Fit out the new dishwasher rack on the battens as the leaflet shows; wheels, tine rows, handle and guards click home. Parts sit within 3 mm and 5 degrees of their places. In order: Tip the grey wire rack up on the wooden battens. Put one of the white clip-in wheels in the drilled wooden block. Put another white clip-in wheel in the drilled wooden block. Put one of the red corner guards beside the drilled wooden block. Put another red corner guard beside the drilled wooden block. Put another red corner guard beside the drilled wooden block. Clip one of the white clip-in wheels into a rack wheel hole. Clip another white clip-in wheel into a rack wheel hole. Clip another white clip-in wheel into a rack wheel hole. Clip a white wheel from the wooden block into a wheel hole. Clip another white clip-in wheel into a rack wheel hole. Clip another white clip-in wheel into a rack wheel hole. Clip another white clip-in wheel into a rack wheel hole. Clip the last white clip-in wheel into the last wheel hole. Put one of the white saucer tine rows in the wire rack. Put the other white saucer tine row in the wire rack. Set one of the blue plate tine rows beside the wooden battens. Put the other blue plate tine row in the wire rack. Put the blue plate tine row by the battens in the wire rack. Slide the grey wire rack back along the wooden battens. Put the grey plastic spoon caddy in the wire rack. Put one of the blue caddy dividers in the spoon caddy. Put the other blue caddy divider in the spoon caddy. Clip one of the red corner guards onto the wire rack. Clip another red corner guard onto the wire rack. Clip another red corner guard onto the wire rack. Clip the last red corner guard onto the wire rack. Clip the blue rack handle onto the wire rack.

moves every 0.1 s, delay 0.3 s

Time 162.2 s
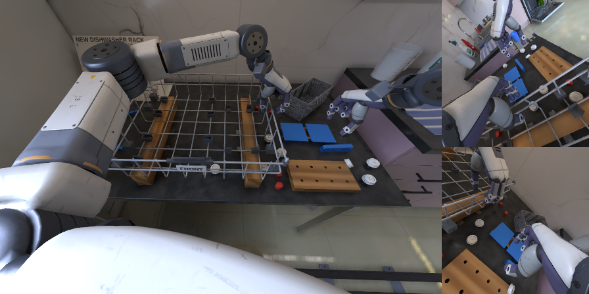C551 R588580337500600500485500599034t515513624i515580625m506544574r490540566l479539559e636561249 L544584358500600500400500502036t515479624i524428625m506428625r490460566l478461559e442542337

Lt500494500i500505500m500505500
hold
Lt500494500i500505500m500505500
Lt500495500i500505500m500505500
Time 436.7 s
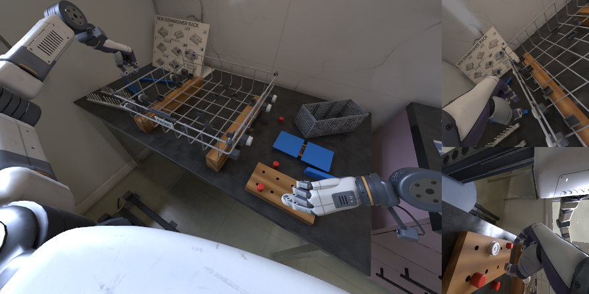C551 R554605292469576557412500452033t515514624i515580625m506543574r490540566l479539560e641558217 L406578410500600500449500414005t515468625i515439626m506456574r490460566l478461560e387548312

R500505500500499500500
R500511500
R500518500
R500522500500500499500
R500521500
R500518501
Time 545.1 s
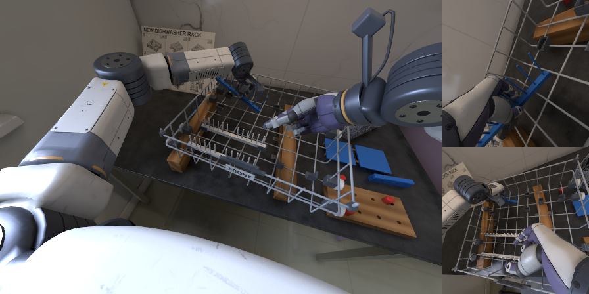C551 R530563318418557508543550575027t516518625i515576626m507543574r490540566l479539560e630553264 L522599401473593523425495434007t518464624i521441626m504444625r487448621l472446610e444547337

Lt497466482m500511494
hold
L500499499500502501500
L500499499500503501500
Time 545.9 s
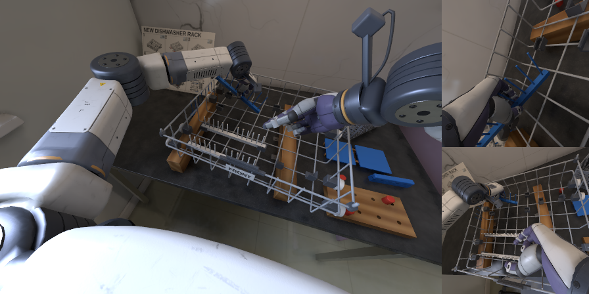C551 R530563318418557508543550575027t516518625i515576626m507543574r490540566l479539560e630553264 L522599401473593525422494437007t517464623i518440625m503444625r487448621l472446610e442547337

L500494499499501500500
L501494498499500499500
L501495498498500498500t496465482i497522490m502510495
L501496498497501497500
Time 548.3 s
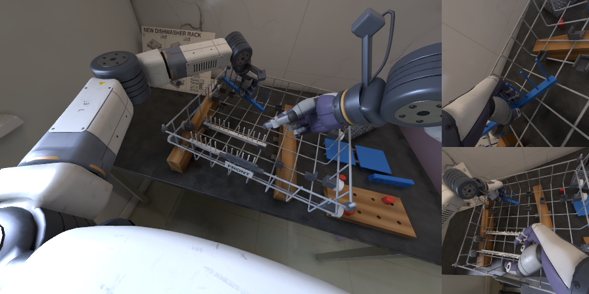C551 R530563318418557508543550575027t516518625i515576626m507543574r490540566l479539560e630553264 L526595398483598511424495435009t512467624i522443625m504443625r488445623l472446610e443546337

L516501503497490494500
L515501503496489494500
L514502504496490494500t501481494
L512503503497492494500
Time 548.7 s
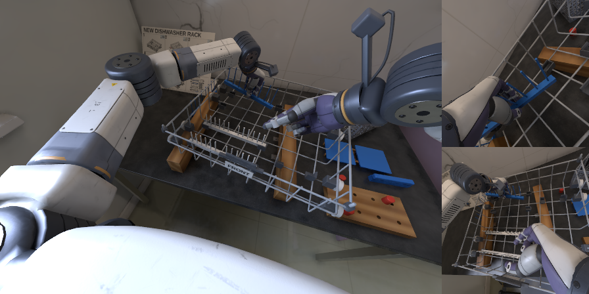C551 R530563318418557508543550575027t516518625i515576626m507543574r490540566l479539560e630553264 L534595398489599503434495425009t512467624i521442625m504443625r487445622l472446610e450547337

L508503502498494494500t502481494
L504502501i500510496
L501500501499499499500
L500500500
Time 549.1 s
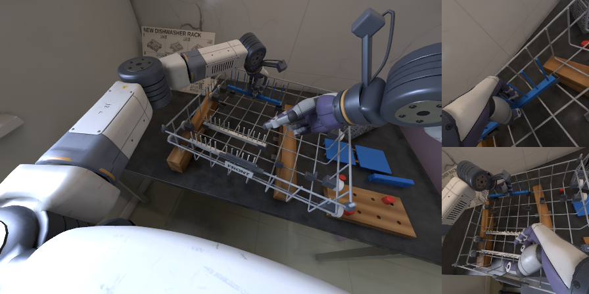C551 R530563318418557508543550575027t516518625i515576626m507543574r490540566l479539560e629553264 L540596399498600497445496417009t512467624i521442625m504443625r487445622l472446610e456549337

hold
hold
hold
L501500500
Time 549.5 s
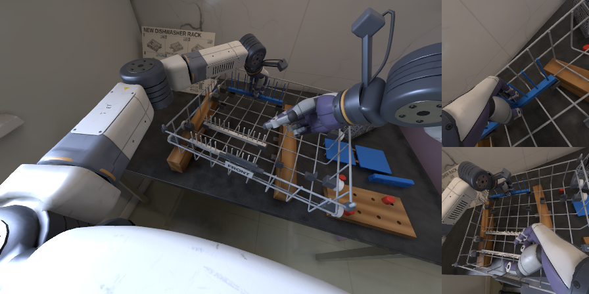C551 R530563318418557508543550575027t516518625i515576626m507543574r490540566l479539560e630553264 L540597400501600495446496416009t513467624i521442625m504443625r487445622l472446610e457549337

L502501500501500500500t503481493
L503502501
L503502501501501500500
L503502501
L503502500
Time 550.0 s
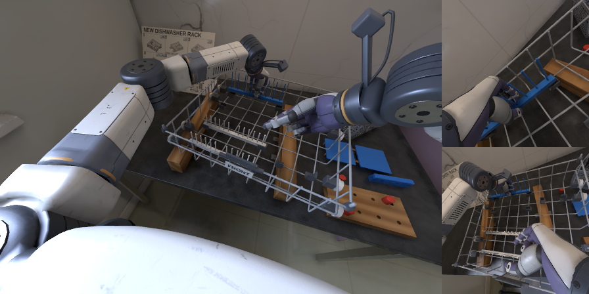C551 R530563318418557508543550575027t516518625i515576626m507543574r490540566l479539560e630553264 L541597400501600496446497416009t514467624i521442625m504443625r487445622l472446610e457550337

hold
hold
hold
L500500500500501500500
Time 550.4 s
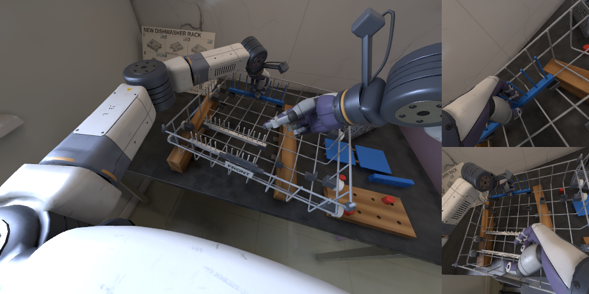C551 R530563318418557508543550575027t516518625i515576626m507543574r490540566l479539560e630553264 L542598400501600497446498416009t514466624i522441625m504443625r487446622l472446610e458550337

L501501500501502500500
L501503501501503500500
Re500500500 L500504500500503500500e500499500
L500505500500502500500
L500505500
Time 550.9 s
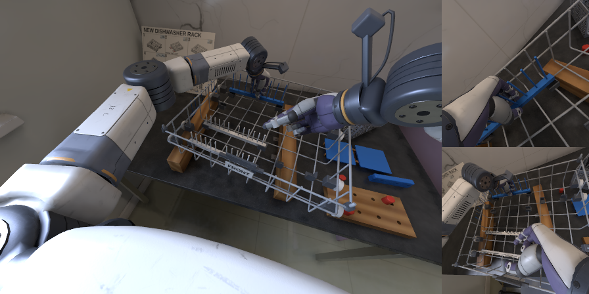C551 R530563318418557508543550575027t516518625i515576626m507543574r490540566l479539560e630553264 L542598400501600497444498417009t514466624i522441625m504443625r487446622l472446610e458550337

L500507500
L500507500
L500507500
L500506500
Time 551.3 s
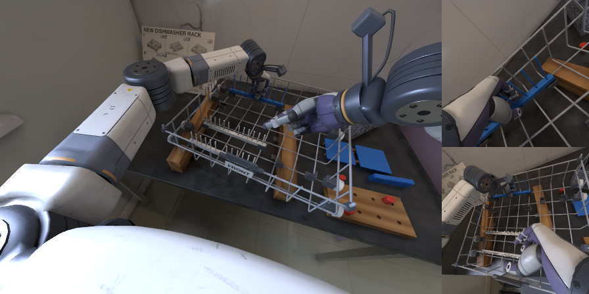C551 R530562318418557508543550575027t516518625i515576626m507543574r490540566l479539560e630553264 L542600400501600498442498419009t514466624i522441625m504443625r487446622l472446610e458551337

L501506500
L501504500
hold
hold
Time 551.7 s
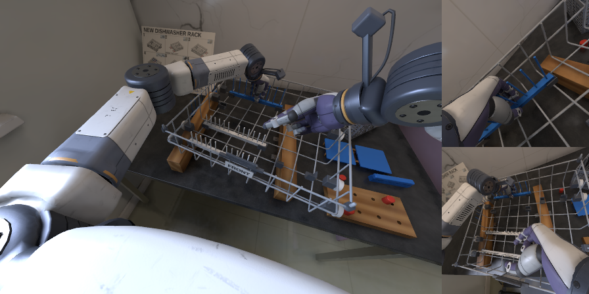C551 R530562318418557508543550575027t516518625i515576626m507543574r490540566l479539560e630553264 L542603400500600498442498419009t514466624i522441625m504444625r487446622l472446610e458552337

Lt504475490i499514495m501505498
Lt507460479i498522490m501510495r501505498
Lt509449466i498529485m501514493r501507497
L501504500i497530484
L501506500t509449465i497531483m501515492l500501500
L501508500i498530484m501515493
L501511500
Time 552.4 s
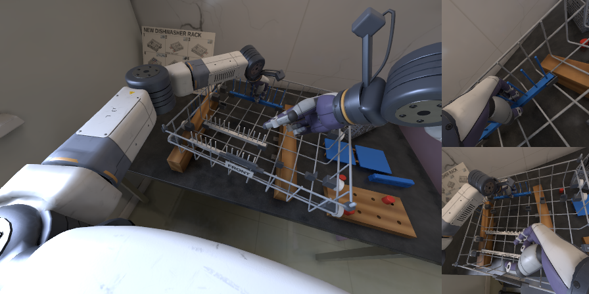C551 R530562318418557508543550575027t516518625i515576626m507543574r490540566l479539560e630553264 L542603400501600498442499419007t515466624i522442625m504444625r488447621l472446610e458553337

L501515499
L501518499
L501520499i498529485m497516492
L502521500
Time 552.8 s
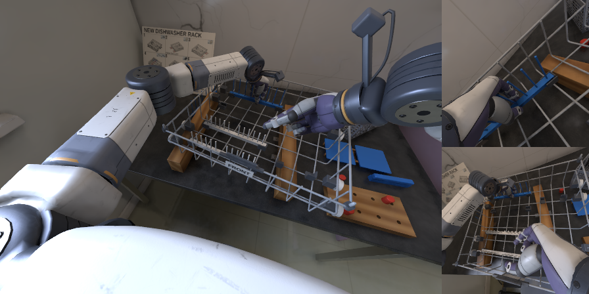C551 R530562318418557509543550575027t516518625i515576626m507543574r490540566l479539560e630553264 L543604401501600499442500419007t516466624i521442625m508444625r487447621l472447610e458553337

L501522500
hold
L501521500
L501515500
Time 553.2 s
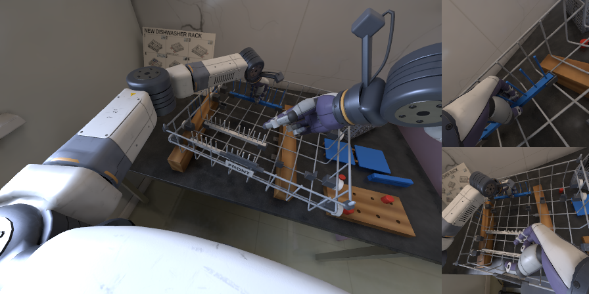C551 R530562319418557509543550576027t516518625i515576626m507543574r490540566l479539560e630554265 L543604402502600499442500419007t515465624i521442625m503445625r487447621l472447610e458554338

L501508500
L501503500
L501498500
L501496500
L501495500
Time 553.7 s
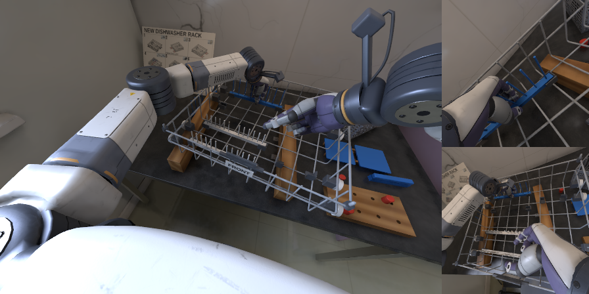C551 R530562318418557509543550575027t516518625i515576626m507543574r490540566l479539560e630553264 L543604401501600499442500419007t515465624i521442625m503445625r487447621l472447610e458553337

hold
hold
hold
L500498500t504471487i499516493m501508496r501504499
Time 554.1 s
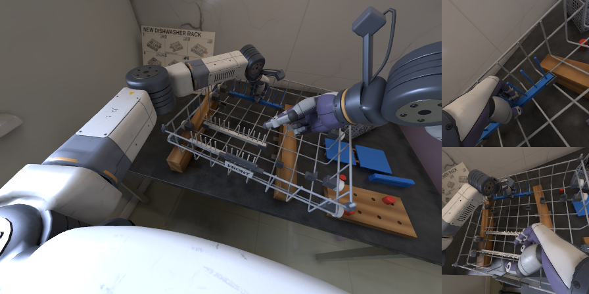C551 R530562318418557508543550575027t516518625i515576626m507543574r490540566l479539560e630553264 L542603400500600498442498419007t515465624i521442625m503444625r487447621l472447610e458553337

L500500500t500499500i500501500m500501500r500501500
Lt500502500i500498500m500498500r500498500l500498500
Lt500503500i500496500m500496500r500496500l500495500
Lt500506499i500491499m500490499r499487500l499487500
Lt501506500i500492500r500489500l500491500
Lt501503500i501497500m501495500r500493500l500493500
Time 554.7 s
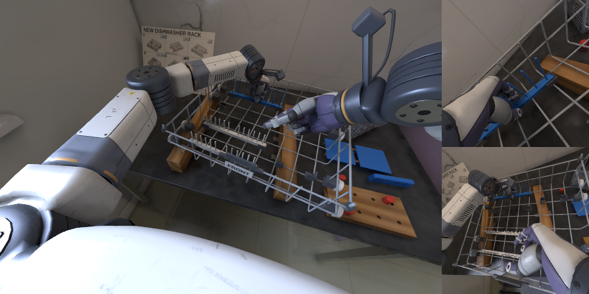C551 R530562318418557508543550575027t516518625i515576626m507543574r490540566l479539560e630553264 L543603400501600498442499419012t514469624i521440626m503443626r487445622l472446610e458553337

Lt500500501l501495500
Lt500498500i500502500
L500498500r501499500
L500493500t500499500
